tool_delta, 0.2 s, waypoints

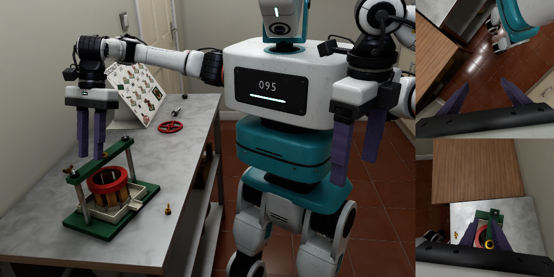R -325 410 742, -13 94 -32, -92 0 39, 36. L 237 337 508, 0 100 0, 77 0 64, 94. Base. Camera 641, -3 46 89, 100 7 0

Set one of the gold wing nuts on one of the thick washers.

R463468516503485491503 L500500500 B500500500
